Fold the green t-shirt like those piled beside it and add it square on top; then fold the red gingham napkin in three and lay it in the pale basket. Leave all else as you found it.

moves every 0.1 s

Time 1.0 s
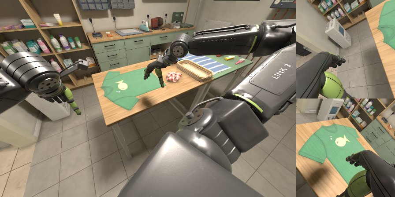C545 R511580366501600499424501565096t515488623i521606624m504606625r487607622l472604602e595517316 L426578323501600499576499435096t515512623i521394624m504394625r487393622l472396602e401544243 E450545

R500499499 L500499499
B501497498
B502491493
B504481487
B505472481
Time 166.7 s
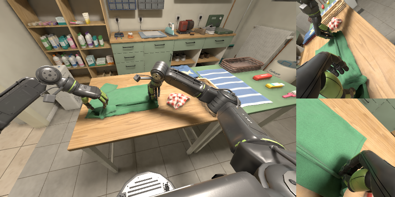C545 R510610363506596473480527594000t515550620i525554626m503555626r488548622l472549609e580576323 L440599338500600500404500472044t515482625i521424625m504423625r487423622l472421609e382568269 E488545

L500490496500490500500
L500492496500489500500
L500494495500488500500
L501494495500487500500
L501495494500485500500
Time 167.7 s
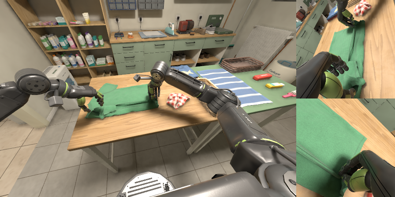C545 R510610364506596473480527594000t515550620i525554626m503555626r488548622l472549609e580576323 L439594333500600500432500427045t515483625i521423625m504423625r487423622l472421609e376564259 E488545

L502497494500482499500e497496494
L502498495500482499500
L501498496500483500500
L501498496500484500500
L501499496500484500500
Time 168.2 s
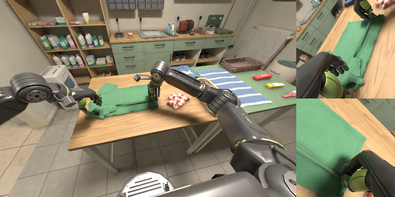C545 R510610364506596473480527594000t515550620i525554626m503555626r488548622l472549609e580576323 L440593330500600500459500409045t515483625i521423625m504423625r487423622l472421609e375562257 E488545

L502499496500485500500
L502499496500485500500
L502499497500485500500
L501500497500485500500
L501500497500485500500
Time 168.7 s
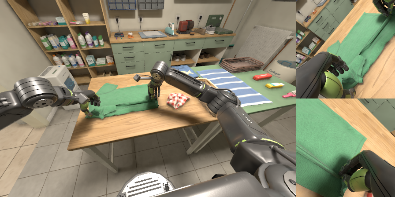C545 R510610364506596473480527594000t515550620i525554626m503555626r488548622l472549609e580576323 L440593329500600500488500401045t515483625i521423625m504423625r487423622l472421609e376562259 E488545

L501500497500485500500
L501500497500485500500
L502501497500486500500
L502501498500488500500
L501500499500491500500
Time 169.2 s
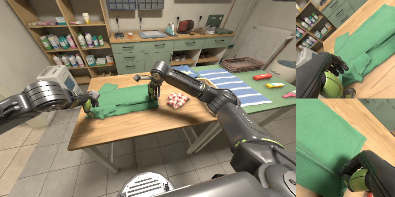C545 R510610364506596473480527594000t515550620i525554626m503555626r488548622l472549609e580576323 L440594328500600500515500401045t515483625i521423625m504423625r487423622l472421609e379563264 E488545

L501500499500494500500
L500499498500497500500
L500499498
hold
hold
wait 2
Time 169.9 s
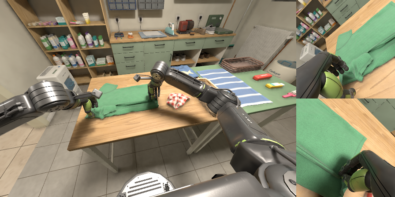C545 R510610364506596473480527594000t515550620i525554626m503555626r488548622l472549609e580576323 L440594328500600500520500402045t515483625i521423625m504423625r487423622l472421609e379563265 E488545

R501499501 L500498503
R500499501t503515492i495485493m501492496r500502500l500503500 L499496507500501501500
R500498501t501495500i496498497m501503498r499511501l499509501 L498493511500503501500
R500498502t500486504i497503499m501504499r500507500l500510500 L497492514500504500500e500494502
R500499502t501473505i498515500m501513500r500515500l499516500 L496491516500504500500
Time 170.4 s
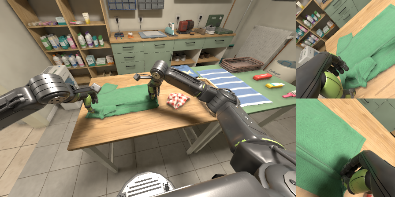C545 R510609365506596473480527594002t514541622i521557625m504558625r487556622l472558610e580576323 L439592333500600500516500401045t515483625i521423625m504423625r487423622l472421609e380562267 E488545

R500499501t502480504i499508500m500507500r500508499l499508499 L495492517500504500500
R500498501t501483501i500513500m500512500r500515500l500513500 L495492518500504500500
R500498501t500492500i500507500r500510500l501510500 L494493519500504500500
R500499501t500496500i500505500 L495494519501505500500
R500499502 L495495519501505500500
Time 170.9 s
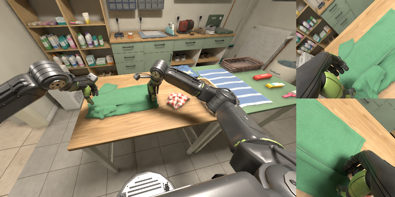C545 R510609366506596473480527594036t515521625i521572625m504572625r487572622l472575609e579576323 L436588344500600500507500400045t515483625i521423625m504423625r487423622l472421609e381560270 E488545

L495496519501504500500
R500498501i500501500r500501500 L495497519500504500500
R500496503 L495498518500505500500
R500494505 L495499519501505500500
R500491506501500501500 L495500519501505500500
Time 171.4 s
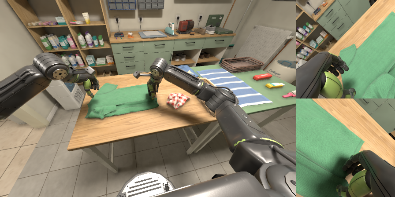C545 R510608368506596473480527594037t515521625i521573625m504573625r487573622l472575609e578575324 L433588355500600500498500400045t515483625i521423625m504423625r487423622l472421609e384561273 E488545

R500489508502500501500 L494500519500505500500
R499487510503500501500 L494500518500505500500
R499487511504500501500e497490503 L495500519501505501500
R499487512505500500500 L494500519501505501500
R499486512505500501500 L494501519500505500500
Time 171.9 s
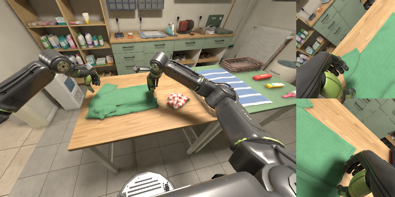C545 R509602375505598480480520596037t515521625i521573625m504573625r487573622l472575609e577571325 L429589366500600500488500401045t515483625i521423625m504423625r487423622l472421609e388561278 E488545

R499487511505500501500 L494503519500505500500
R499486512506500501500 L495503519501505500500
R499487511507500502500 L495503517501505500500
R499489509506500502500 L495502515500505500500
R500491507505500501500 L497502511500503500500
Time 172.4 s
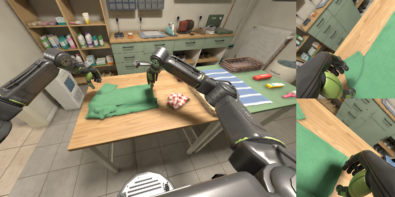C545 R508595381502600491480510597037t515521625i521573625m504573625r487573622l472575609e576569326 L426591376500600499479499402045t515483625i521423625m504423625r487423622l472421609e393562284 E488545

R500494504504500500500 L498501508501502500500
R500496502
R500498500
L500499499
hold
B501500500
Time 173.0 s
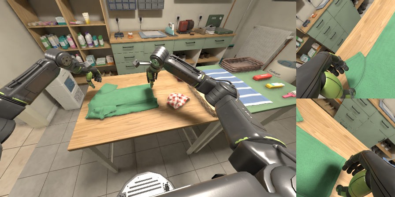C545 R508594382502600493480507598037t515521625i521573625m504573625r487573622l472575609e576568326 L426592378500600500477500403045t515483625i521423625m504423625r487423622l472421609e394562285 E488545

B508500500
B520501500
B530502499
B532502499
B524501500
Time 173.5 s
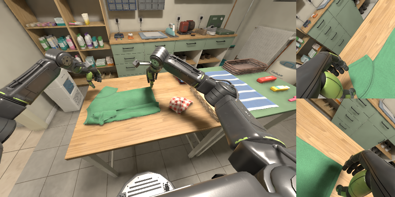C545 R508595383502600493480507598037t515521625i521573625m504573625r487573622l472575609e576568326 L426592378500600500477500403045t515483625i521423625m504423625r487423622l472421609e395562285 E488545

hold
R502494492501500501500
hold
hold
hold
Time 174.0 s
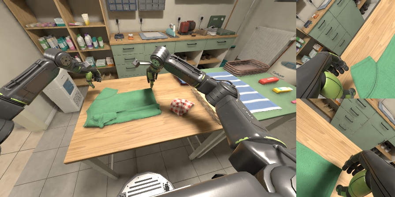C545 R508594382501600494479506598037t515521625i521573625m504573625r487573622l472575609e576568327 L426591378500600501477501403045t515483625i521423625m504423625r487423622l472421609e394562286 E488545

R500502504
hold
hold
hold
hold
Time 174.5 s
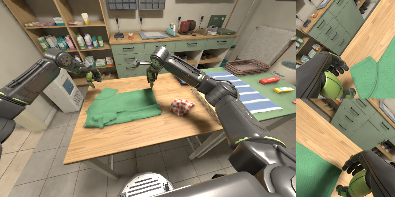C545 R508594382501600493480507598037t515521625i521573625m504573625r487573622l472575609e576568326 L426592378500600500477500403045t515483625i521423625m504423625r487423622l472421609e394562285 E488545

R500501503 L501502504500501500500m500501500l500501500
R499502507501500500500 L503504508500502500500
R498504509502500500500 L504507512500502500500
R498506511503500501500 L505509515500503500500
R498509512503500501500 L505512515500503500500
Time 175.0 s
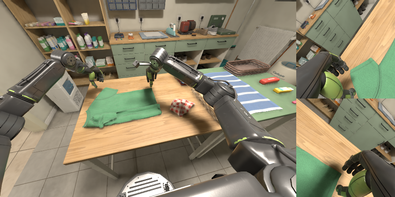C545 R507596387501600496479504598037t515521625i521573625m504573625r487573622l472575609e574569326 L427595383500600500474500403044t515483625i521423625m504424625r487423622l472421609e399563289 E488545

R498511512503500500500 L505514515500503501500
R498512510503500500500 L504516513500503501500
R498513508 L503516510500502500500
R499514505501500501500 L502516506501501500500
R499515502 L501516503501501500500
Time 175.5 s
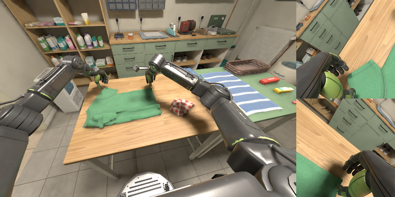C545 R506603392500600499479501598037t515521625i521573625m504573625r487573622l472575609e572572326 L429604390500600499470499405044t515483625i521423625m504424625r487423622l472421609e406566293 E488545

R500516500501500500500 L500517501
R500515499 L501516500
R501512499 L501512499
R501509499 L500508498
R500505499 L500505499
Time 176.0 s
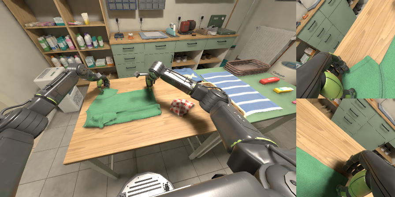C545 R506612393500600500479500598037t515521625i521573625m504573625r487573622l472575609e573576324 L429613390500600500469500405044t515483625i521423625m504424625r487423622l472421609e407570293 E488545

R500504499 L500504499
R500504499 L501503499
R500503499 L500503499
R500503499 L500504499
R501503499 L500503498
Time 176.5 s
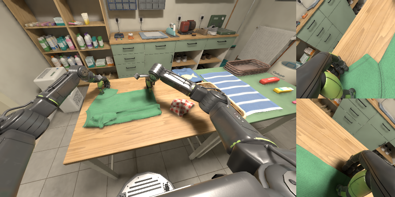C545 R505614393500600500479500598037t515521625i521573625m504573625r487573622l472575609e572578324 L429615391500600500469500405044t515483625i521423625m504424625r487423622l472421609e408571293 E488545

L501501498
Lt500499500i500501500
Rt499499500
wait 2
L500501499m500499500
Rt500501500i500499500r500496500l500497500 Lt500499500m500501500r500505500l500504500
Rt500506499i500497499m500499500r500494500l500495500 Lt501491499i500504500m500502500r500507500l500506500
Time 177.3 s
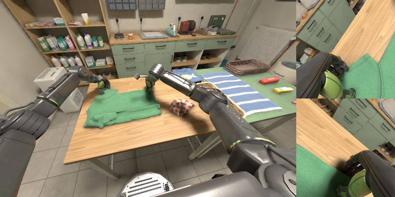C545 R505614393500600500479500598036t515521624i521573625m504573625r487571622l472573609e572578324 L429616391500600500469500405043t515483625i521424625m504424625r487425622l472424609e408571294 E488545

Rt500501500i500499500m500501500r500498500l500498500 Lt501483497i500508499m500505499
Rt500506499i500497500m500499500r500497500l500497500 Lt502479495i499511498m500506498r500503500l500503500
Rt500501500i500499500m500498500r500502500l500501500 Lt501486497m500506499r500503500l500504500
Rt501508499i500496500r500498500l500498500 Lt500496500r500504500l500505500
Rt500501500i500498500m500497500r501500500l501500500 Lt499503502i500501501m500502501r500505500l500505500
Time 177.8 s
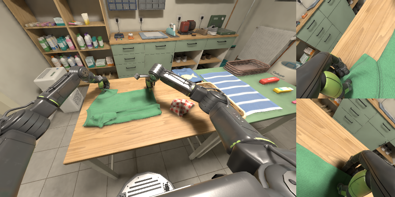C545 R506615393500600500479500598028t515526624i521569625m504570625r487569622l472570609e572578324 L429616391500600500469500405014t516463621i520435624m504432624r488433622l472431609e408571294 E488545

Rt501508499i500496500r500496500l500496500 Lt499505502m500501501r500504500l500504500
Rt500500501i500499500m500497500r500499500l500499500 Lt499505501m500501501r500503500
Rt500509498i500495498r500496500l500496500 Lt500505501i501499500r500501500l501500500
Rt502521493i500488496m500494498r500496500l500496500 Lt500506501i501497500m500499500r500497500l500497500
Rt502524491i500487496m500494498 Lt500507502i500497501r500495500l500495500
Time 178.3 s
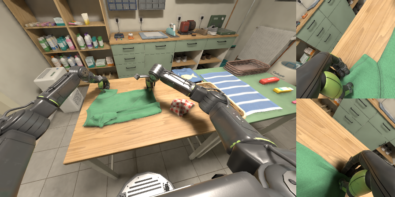C545 R506615393500600500479500598013t516536622i521561623m504566624r488564622l472566610e572578324 L429616391500600500469500405021t516470623i521435624m504433625r488435622l473433609e407571294 E488545

Rt501513496i500493499r500497500l500497500 Lt499506501i500497501
Rt500500501i500498501m500499501r500497500l500497500 Lt499505501i500497501m500498501
Rt500497502i500499501r500497500 Lt500497500i500499500m500499501r500505500l500505500
Rt499495502r500497500l500497500 Lt501489498i500504499m500502500
Rt499495502r500497500l500497500 Lt502482495i500508498m500504499
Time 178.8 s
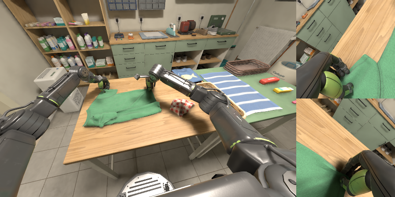C545 R506615393500600500479500598004t516541621i521558624m504563624r487559622l472561610e572578324 L429616391500600500469500405018t516467623i521435624m504433625r488436622l472434609e407571293 E488545

Rt499494502i500501500 Lt501483495i500508498m500505499
Ri500501501 Lt502483494i500509498m500505499r500501500l500501500
Rt500494502i500503501m500500501r500503500l500503500 Lt501490496m500504499r500502500l500502500
Rt499492503i500504501r500505500l501505500 Lt501488495i499509498m500505499r500503500l500503500
Rt499492503 Lt501490496r500503500l500503500
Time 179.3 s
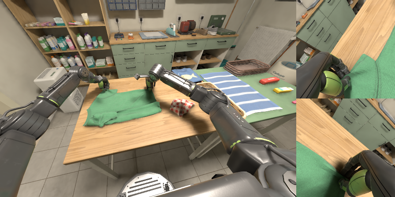C545 R506615393500600500479500598012t515535624i521562625m504563625r487561622l472563610e572578324 L429616391500600500469500405000t516454619i521440624m504440623r488439622l472437609e407571293 E488545

R500500499t500499501i500499500r500497500l500497500 Lt502485493i499513496m500505499r500503500l500503500
Rt501508498i500494499m500497499r500495500l500494500 Lt502486494r500503500l500503500
Rt500505500i500496500m500495500r500494500l500494500 Lt502482491i500515494m500505498
Ri500497500r500494500l500494500 Lt503480490i500516494m500505498r500502500l501502500
Ri500497500m500496500r500494500l500494500 Li500517494r500502500
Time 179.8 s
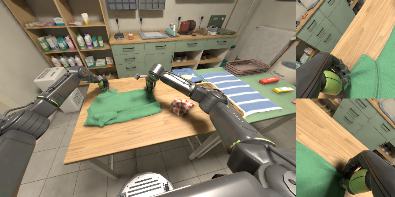C545 R506614393500600500479500598004t515539624i521557625m504558625r487554622l472556610e572578324 L429616391500600500469500405000t516452620i521440625m504443623r488443622l472441609e407571294 E488545

Rt500502501i500496501m500495500r500494500l500494500 Lm501505499l500502500
Rt500503500i500496500m500495500r500494499l500494499 Lt503480489i498518493r500502500
Rt500504500i500495500m500495500 Li497518493m500506498l500502500
Rt500506500i500494499m500495500 Li498519493
Ri500494499m500494500r500499500 Lt503480489m500506498r500501500
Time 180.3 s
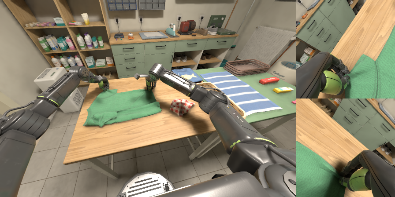C545 R505614393500600500479500598000t515540626i522554626m504553627r487547621l472549609e572578325 L429616391500600500469500405000t516452620i521440625m504444623r488445622l473443609e407571294 E488545

Rt500502499i500493498m500493499 Lr500501500l500501500
Rt502517494i499489496m500494497 Lt503479489i498519492m501506498
Rt503531487i497483493m501491495 Lr500501500l500501500
Rt505541480i497479490m501489493 Li498520492
Lt504479488m500507497
